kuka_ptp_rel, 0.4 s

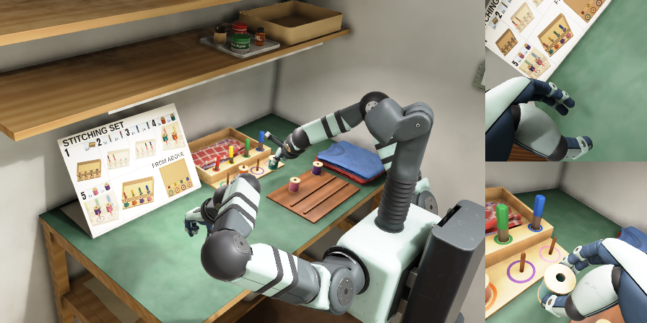R joints 145 8 23 104 52 -1 71, 587 -252 97, 48 14 -86, 28 -96 0, 29, tips 12 17 105, 20 59 105, 5 59 105, -9 36 47. L joints 154 54 54 130 70 -3 -18, 438 241 129, 0 0 -100, -100 -1 0, 40, tips 12 -14 104, 20 -66 105, 6 -66 105, -8 -34 56. Torso joints 564. Base. Camera -282 959 976, 55 -66 -51, -74 -67 7

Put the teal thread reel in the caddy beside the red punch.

R: PTP_REL {A1 -3.65, A2 -5.93, A3 3.61, A4 -10.61, A5 -4.66, A6 -3.34, A7 -8.01}
R: GRIP(14.7)
R: SET_thumb({thumb_x 0.1, thumb_y 1.3, thumb_z -1.0})
R: SET_index({index_x 0.7, index_y -0.9, index_z 0.0})
L: GRIP(39.7)
